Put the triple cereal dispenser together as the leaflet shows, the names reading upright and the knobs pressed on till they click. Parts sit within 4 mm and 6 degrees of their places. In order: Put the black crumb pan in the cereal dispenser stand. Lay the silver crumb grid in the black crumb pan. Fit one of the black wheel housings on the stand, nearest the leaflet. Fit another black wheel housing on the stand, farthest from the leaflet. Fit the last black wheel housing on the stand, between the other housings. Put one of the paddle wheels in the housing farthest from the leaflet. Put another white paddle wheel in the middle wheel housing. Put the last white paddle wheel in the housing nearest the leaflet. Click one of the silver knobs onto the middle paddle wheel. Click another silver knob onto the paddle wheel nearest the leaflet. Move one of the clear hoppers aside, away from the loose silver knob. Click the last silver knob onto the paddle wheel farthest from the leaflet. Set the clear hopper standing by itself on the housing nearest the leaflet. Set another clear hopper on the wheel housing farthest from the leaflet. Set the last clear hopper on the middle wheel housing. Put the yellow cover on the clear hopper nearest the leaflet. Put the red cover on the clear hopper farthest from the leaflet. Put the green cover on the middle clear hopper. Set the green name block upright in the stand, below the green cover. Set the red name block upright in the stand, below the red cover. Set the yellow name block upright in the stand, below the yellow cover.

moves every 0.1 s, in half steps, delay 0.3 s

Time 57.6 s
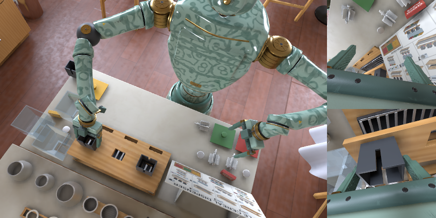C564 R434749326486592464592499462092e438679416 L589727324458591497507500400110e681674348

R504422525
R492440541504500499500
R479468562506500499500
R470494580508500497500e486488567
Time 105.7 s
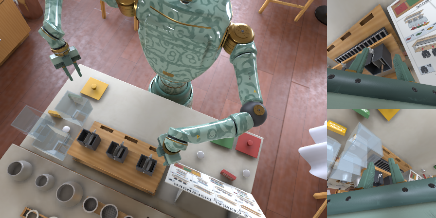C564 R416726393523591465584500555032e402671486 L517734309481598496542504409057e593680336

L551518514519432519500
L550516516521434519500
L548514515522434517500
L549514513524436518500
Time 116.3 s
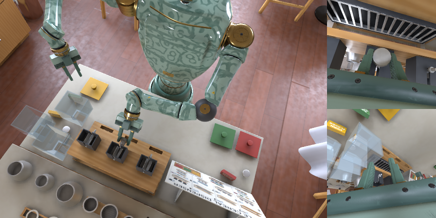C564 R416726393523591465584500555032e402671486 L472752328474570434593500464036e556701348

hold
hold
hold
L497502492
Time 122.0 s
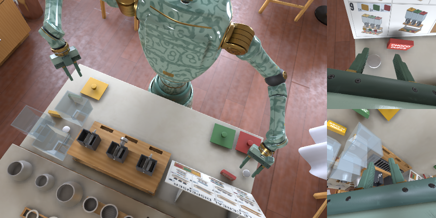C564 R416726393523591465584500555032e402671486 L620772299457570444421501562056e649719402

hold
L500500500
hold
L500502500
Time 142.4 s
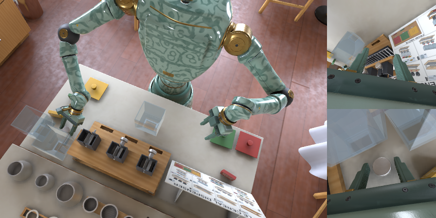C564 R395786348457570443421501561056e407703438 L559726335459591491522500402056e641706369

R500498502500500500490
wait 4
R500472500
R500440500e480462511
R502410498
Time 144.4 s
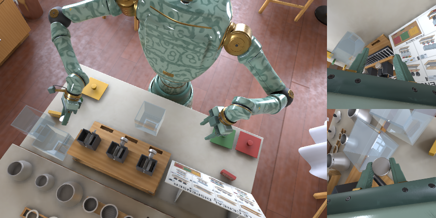C564 R404750349461571441463546580036e400690447 L559726335459591491522500402056e641706369

R540508504472546455500
R542508502474546456500
R542508502474546456500
R540510502474548454500
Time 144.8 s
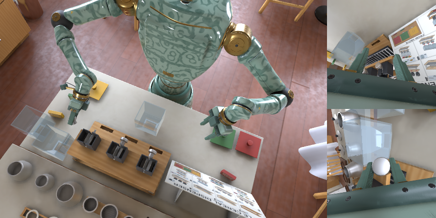C564 R413752350464571439510568573036e401694447 L559726335459591491522500402056e641706369

R540510502474548454500
R542510502474546454500
R542510502474546454500
R542508502476546454500
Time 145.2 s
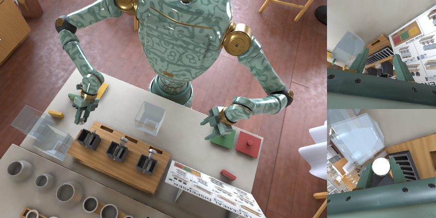C564 R422754350467571438557568547036e404700446 L559726335459591491522500402056e641706369

R540508502476546454500e517530496
R540508502476546454500
R542508500478546454500
R545510499480544455500
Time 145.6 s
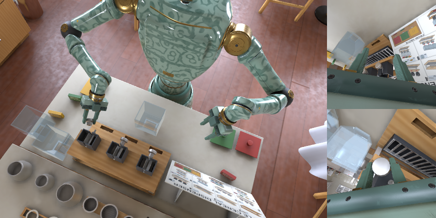C564 R431756350470571436588546510036e407708446 L559726335459591491522500402056e641706369

R543508494480540459500
R528500486486528472500
R513492480492516485500
R504494484497506493500
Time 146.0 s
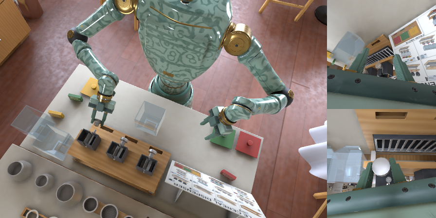C564 R441759350472571435595512473036e412716446 L559726335459591491522500402056e641706369

hold
hold
hold
R500488498500502500500
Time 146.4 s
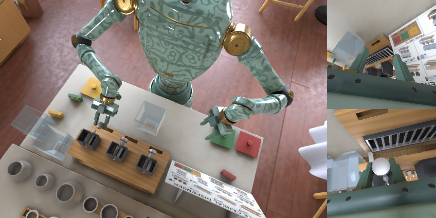C564 R443758347473571435593500462036e416720443 L559726335459591491522500402056e641706369

R499480494
R499478494502502498500
R497482493
R495486491
R496492489
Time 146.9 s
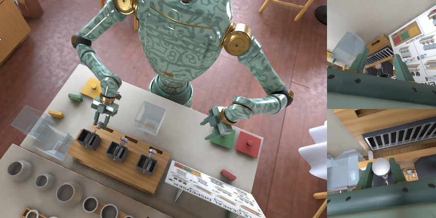C564 R443756346473571435592500462036e416720442 L559726335459591491522500402056e641706369

R494496485e498494488
R492498483e498492486
R491500480
R492500483
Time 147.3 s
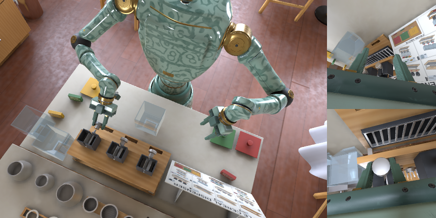C564 R442753344473572436592500461036e416719440 L559726335459591491522500402056e641706369

R496498489
hold
hold
hold
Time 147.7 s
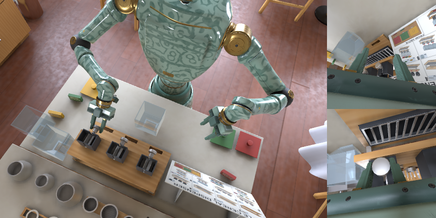C564 R441753340473572436592500461036e416718437 L559726335459591491522500402056e641706369

R497500495
R497500493
R497500493
hold
hold
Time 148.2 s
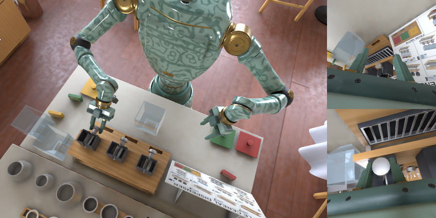C564 R441753340473572436592500461036e416718437 L559726335459591491522500402056e641706369

R492506487
R489508480
R489508478
R490510482
R495508491
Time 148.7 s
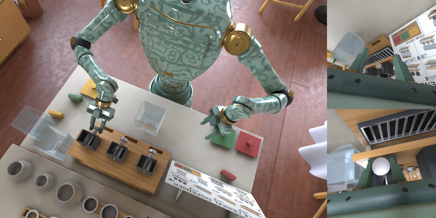C564 R441753339473572436592500461036e417718436 L560726336459591491522500402056e641706369

R498506502
R503504508
R506500515
R506498515
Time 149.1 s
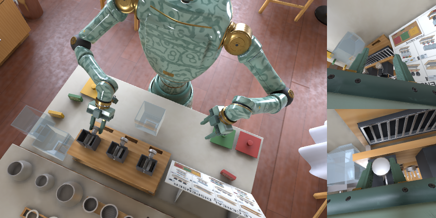C564 R441753339473571436592500461036e417718436 L560726335459591491522500402056e641706369

hold
hold
R500500500
R499500496502502500520
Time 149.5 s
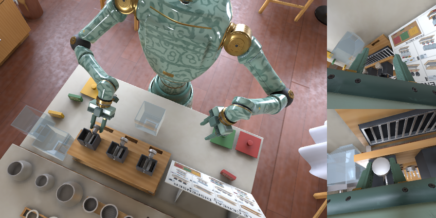C564 R441753341473571435592500461036e416719438 L559726335459591491522500402056e642706369

R499500496
R500500498500500500500
hold
hold
hold
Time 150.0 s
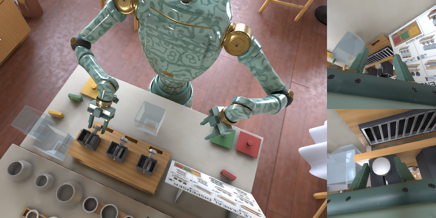C564 R441753340472571436592500461056e417719437 L559726335459591491522500402056e641706369

R500496502 L497500504500502500468
R506482515 L477506517498504498500
R511466532 L455512534499506496500
R503460545502496500500 L436516549496514487500e440522457
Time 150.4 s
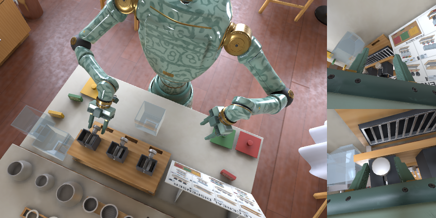C564 R441753340472571436592500461056e417719437 L559726335459591491522500402056e641706369

R490462555506490501500 L424520560495524481500e414522441
R471464571518474503500 L416522562495528479500e396516436
R457466585528454504500 L418522563495530477500e388506439
R450464590530444502500 L420522565497530477500e383498446
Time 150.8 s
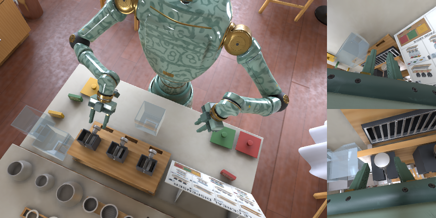C564 R442747346473572436593501462056e414717441 L551729341463593492516498401024e634709363

R450462594530440500500 L422522565499530478500e377492456
R452460594527436498500 L422522563499530478500e374490465
R452462592523436495500 L420524563501530478500e374490479
R450460590519438495500 L422526563503530480500e377494496
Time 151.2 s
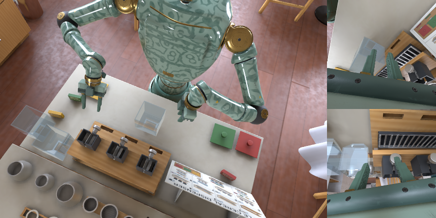C564 R433739363489581443599507491056e402699457 L533734355478598495493494400024e610711350

R454460582513444494500 L428526560502526484500e392492506
R464468563507462495500 L449528543503516490500e428496510
R475476543503482496500 L470530524503508496500
R487488522502494498500 L486520510
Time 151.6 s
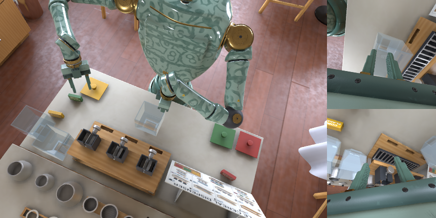C564 R424732381511589456594505533056e399677478 L517739367493600498472496404024e582709345

R495496507
hold
hold
L502524502
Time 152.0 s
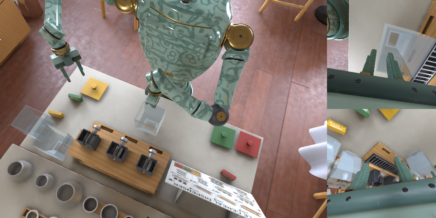C564 R416726393523590464584500555056e402668486 L507745375501600500462500408024e571710347

L502550500
L502556500
L502548500e514546530
L500528500
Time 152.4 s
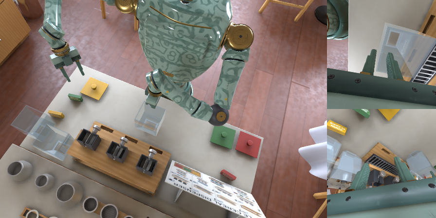C564 R416726393523591464584500555056e402668486 L507746375500600500462500408024e571712348

L500508502
hold
L502500500498500500476
hold
